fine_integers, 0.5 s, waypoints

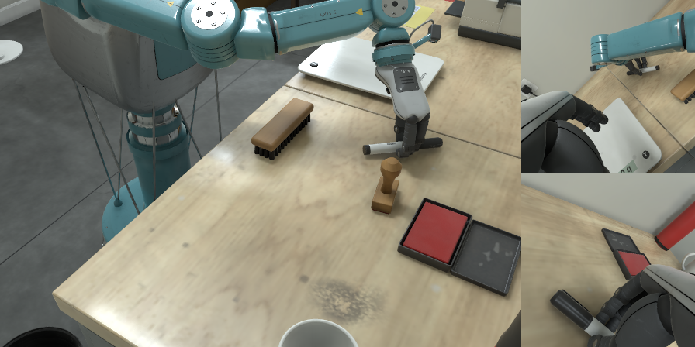R 706 -110 18, 4 3 -100, 63 -77 0, 12, tips 15 30 124, 21 57 125, 4 58 125. L 369 42 217, 0 0 -100, -100 0 0, 96, tips 15 12 123, 21 -106 124, 4 -106 125. Camera 859 -797 536, -41 63 -66, 85 53 -1
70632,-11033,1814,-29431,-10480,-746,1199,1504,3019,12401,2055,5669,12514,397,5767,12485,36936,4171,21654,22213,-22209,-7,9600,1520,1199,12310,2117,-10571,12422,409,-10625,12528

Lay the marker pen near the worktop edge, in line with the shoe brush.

70627,-11049,4789,-29432,-10477,-760,0,1625,4444,11981,2011,4743,12155,418,5365,12327,36906,4184,21675,22215,-22212,-2,9600,1520,1199,12310,2117,-10571,12422,409,-10625,12528
